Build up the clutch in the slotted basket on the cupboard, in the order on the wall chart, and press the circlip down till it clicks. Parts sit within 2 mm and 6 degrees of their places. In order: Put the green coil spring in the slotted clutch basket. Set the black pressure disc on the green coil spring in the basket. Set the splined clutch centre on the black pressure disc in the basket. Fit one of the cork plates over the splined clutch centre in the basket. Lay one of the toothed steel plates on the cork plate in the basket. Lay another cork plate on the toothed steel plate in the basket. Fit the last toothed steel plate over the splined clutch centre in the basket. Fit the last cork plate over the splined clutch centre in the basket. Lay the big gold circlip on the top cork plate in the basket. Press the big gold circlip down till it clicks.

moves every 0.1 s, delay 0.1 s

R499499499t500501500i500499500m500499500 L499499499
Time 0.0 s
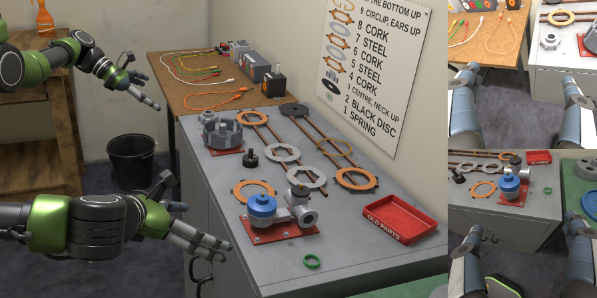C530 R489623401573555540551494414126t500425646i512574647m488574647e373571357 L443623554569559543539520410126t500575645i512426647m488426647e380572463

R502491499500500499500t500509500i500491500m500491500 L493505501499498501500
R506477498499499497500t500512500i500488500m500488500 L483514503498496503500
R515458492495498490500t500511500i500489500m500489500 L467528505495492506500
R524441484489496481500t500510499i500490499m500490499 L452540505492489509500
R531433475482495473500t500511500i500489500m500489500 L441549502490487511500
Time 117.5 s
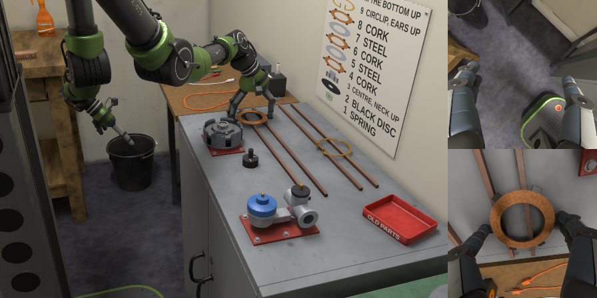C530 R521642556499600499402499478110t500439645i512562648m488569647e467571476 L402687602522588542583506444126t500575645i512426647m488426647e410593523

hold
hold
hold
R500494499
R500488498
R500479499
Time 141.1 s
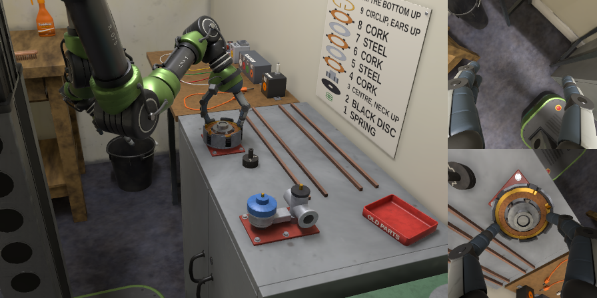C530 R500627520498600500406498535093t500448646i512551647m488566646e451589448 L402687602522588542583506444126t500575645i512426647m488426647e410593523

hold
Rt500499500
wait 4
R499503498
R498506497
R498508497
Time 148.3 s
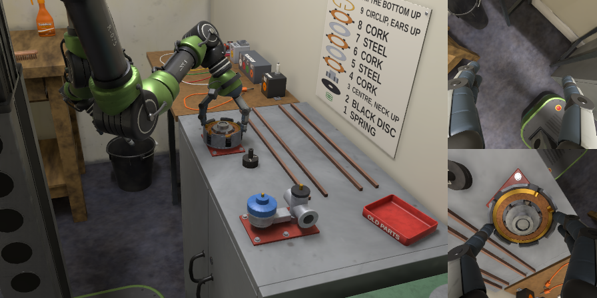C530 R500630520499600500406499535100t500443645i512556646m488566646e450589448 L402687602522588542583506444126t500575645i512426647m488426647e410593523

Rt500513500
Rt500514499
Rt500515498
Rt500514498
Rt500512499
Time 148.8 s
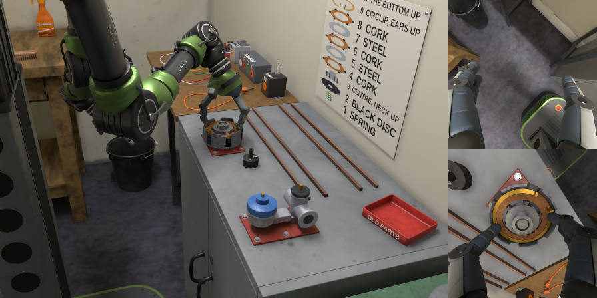C530 R500630520499600500406499535082t500458645i512548647m488566646e450589448 L402687602522588542583506444126t500575645i512426647m488426647e410593523

Rt500510500
Rt500508501
Rt500505502
hold
R499501499
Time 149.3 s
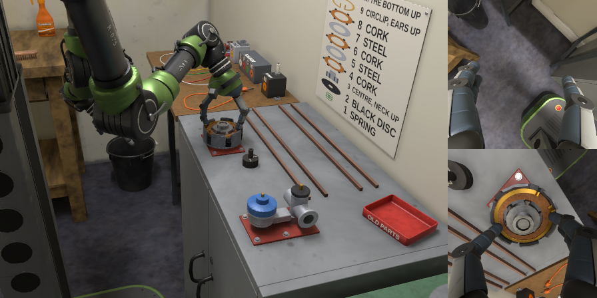C530 R500630520499600500406499535082t500458647i512549647m488566646e450589448 L402687602522588542583506444126t500575645i512426647m488426647e410593523

hold
Rt500494500
Rt500489499i500483499
Rt500485498
Rt500485498
Rt500488498
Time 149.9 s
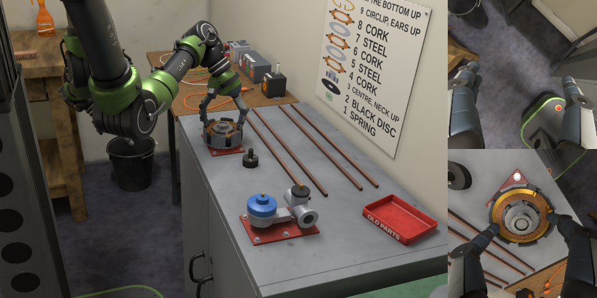C530 R499630520499600500406499535089t500449646i512544647m488566646e450589448 L401687602522588542583506444126t500575645i512426647m488426647e410593523

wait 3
Rt500499500
hold
hold
Rt500516501
Rt500519501
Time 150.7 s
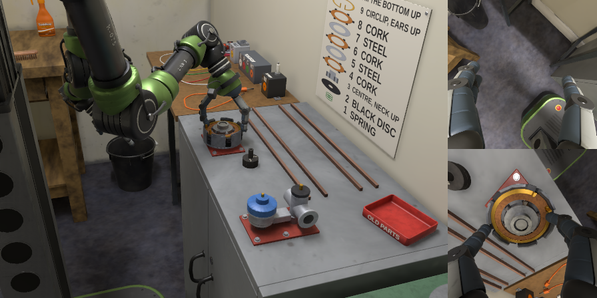C530 R499630520498600500406498535099t500440644i512545647m488566646e450589448 L402687602522588542583506444126t500575645i512426647m488426647e410593523

Rt500517501
Rt500521499
Rt500523497
Rt500524496
Rt500523496
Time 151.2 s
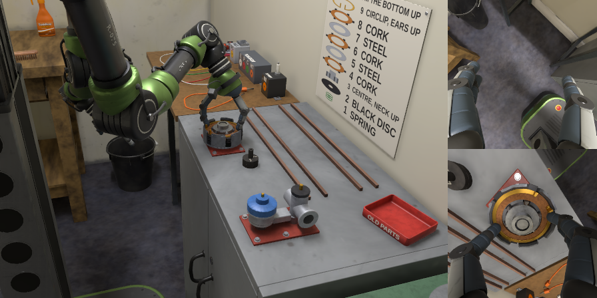C530 R500630519499600500406499535082t500459645i512549647m488566646e451589447 L402687602522588542583506444126t500575645i512426647m488426647e410593523

Rt500522496
Rt500521497
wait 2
R499500499
R500500499
hold
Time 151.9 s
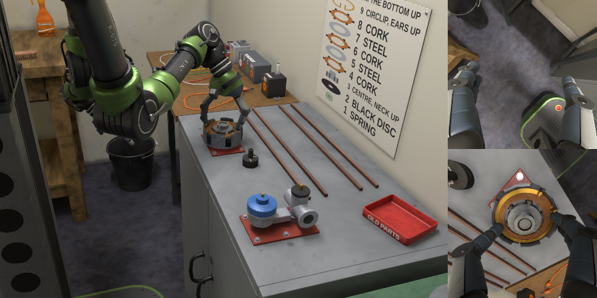C530 R501630519499600500406499535080t500461645i512552647m488566646e451589447 L402687602522588542583506444126t500575645i512426647m488426647e410593523

hold
R498499499
hold
R498498499
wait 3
R499498499
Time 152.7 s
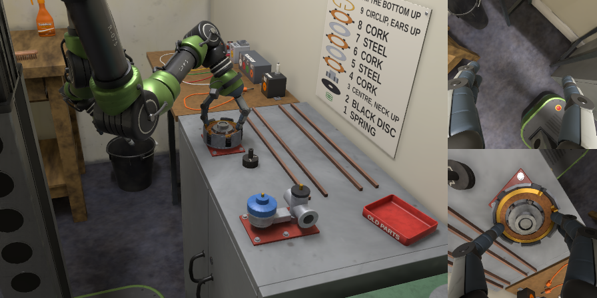C530 R501630519499600500406499535080t500462645i512552647m488566646e451589447 L402687602522588542583506444126t500575645i512426647m488426647e410593523

hold
R500499499
R500500499
R501499499
hold
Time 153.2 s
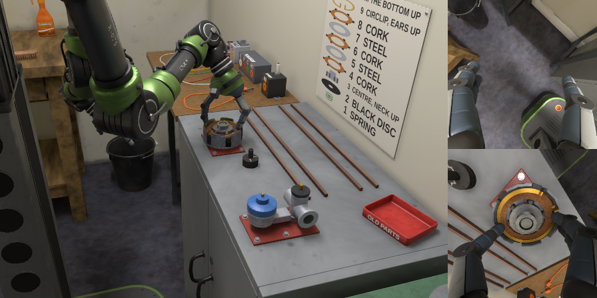C530 R501630519499600500406499535080t500463645i512553647m488567646e451589448 L402687602522588542583506444126t500575645i512426647m488426647e410593523

hold
R500499499
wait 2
R499497499
R499495499
R499493499
R500492499
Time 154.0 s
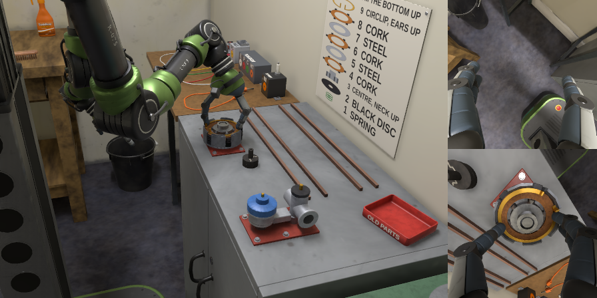C530 R501629519499600500406499535079t500464645i512554647m488567646e451589448 L402687602522588542583506444126t500575645i512426647m488426647e410593523

R500491499
R499490498
R499491498
R499492498
hold
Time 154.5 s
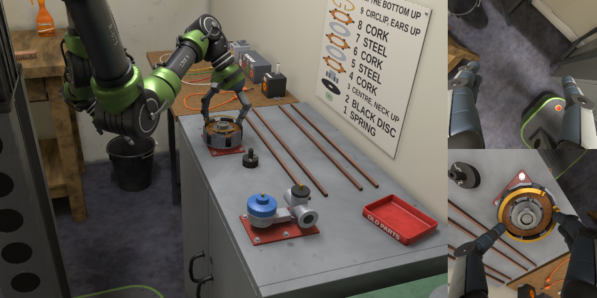C530 R501625519499600500406499535079t500465645i512555647m488566646e451588448 L402687602522588542583506444126t500575645i512426647m488426647e410593523

hold
hold
R500501499
R500503498
R500506498
R500508498
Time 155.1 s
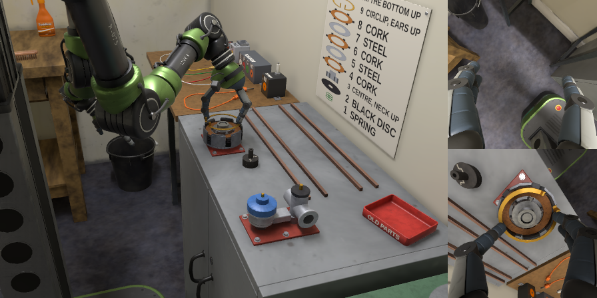C530 R502625519499600500406499535079t500465645i512555647m488566646e451589448 L402687602522588542583506444126t500575645i512426647m488426647e410593523

R499508499
R499508499
R499506499
R499505498
hold
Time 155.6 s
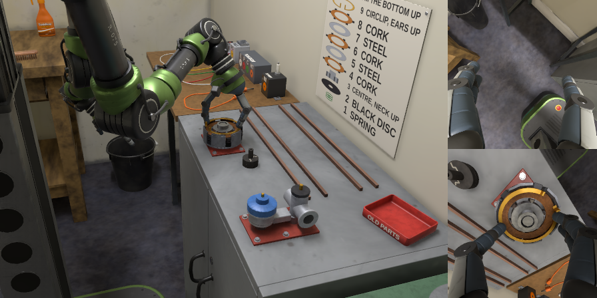C530 R502629519499600500406499535079t500465645i512555647m488566646e451589448 L402687602522588542583506444126t500575645i512426647m488426647e410593523

hold
Rt500493500
Rt500488500
Rt500485499m500499500
Rt500484499i500508500m500501501
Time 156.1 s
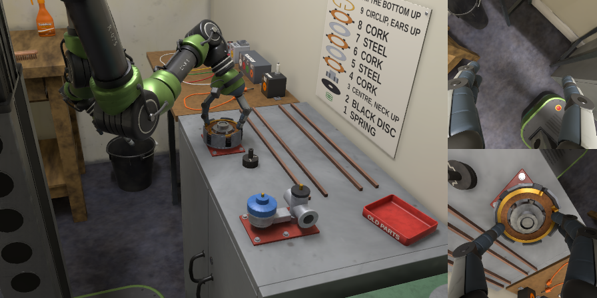C530 R501629519499600500406499535084t500458645i512551647m488566646e451589448 L402687602522588542583506444126t500575645i512426647m488426647e410593523

Rt500486499i500509500
Rt500493500i500511499
Ri500509499m500503500
Ri500506500m500502501
Ri500504500m500500501
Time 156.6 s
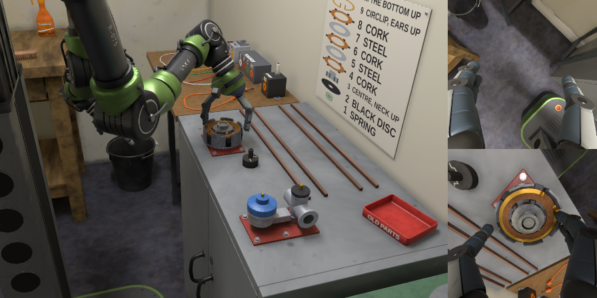C530 R502629519499600500406499535105t500444645i512562647m488570647e451589447 L402687602522588542583506444126t500575645i512426647m488426647e410593523

Ri500504500m500502500
Rt500501501i500504500
Ri500504500
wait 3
R499498499
R499496499
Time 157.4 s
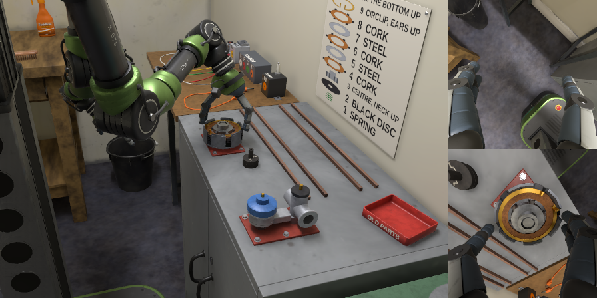C530 R502629519499600500406499535109t500445646i512569647m488572647e451589447 L402687602522588542583506444126t500575645i512426647m488426647e410593523

R498495500501500500500
R496496500501500501500
R494498501
R494499500
hold
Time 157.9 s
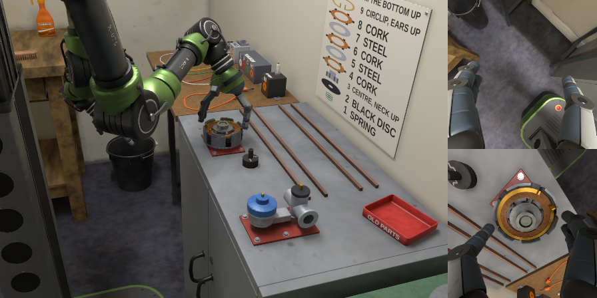C530 R500628519498600501406498535109t500445646i512569647m488572647e451589448 L402687602522588542583506444126t500575645i512426647m488426647e410593523

hold
R499500499
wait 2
R499499499t500508500i500495500
Rt500512500i500488502
Ri500488502
